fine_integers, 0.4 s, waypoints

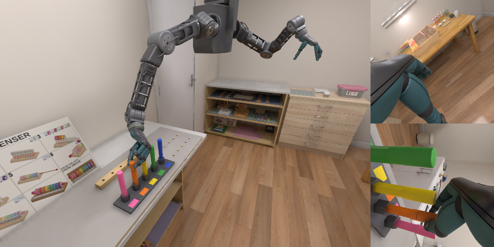R 116 -883 151, 13 -81 -57, 99 16 -1, 6, tips 15 31 124, 15 60 125, 7 45 63, -10 43 56. L 543 168 477, 0 0 -100, -100 0 0, 96, tips 15 12 123, 21 -106 124, 4 -106 125, -13 -107 122. Base. Camera 587 -1181 570, -53 73 -43, 81 59 -1
11590,-88347,15102,14824,17521,-7840,639,1529,3113,12387,1547,6045,12515,698,4459,6326,-985,4261,5578,54309,16764,47714,22215,-22206,8,9600,1511,1200,12309,2107,-10568,12422,401,-10622,12529,-1250,-10689,12155,0,0,0

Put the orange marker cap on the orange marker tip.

11525,-88227,15086,15173,17382,-7942,1000,1516,2750,12394,1544,6376,12531,694,4464,6323,-983,4264,5570,54304,16800,47722,22222,-22202,3,9600,1511,1199,12309,2107,-10566,12423,401,-10621,12529,-1250,-10690,12154,-5,-11,-1
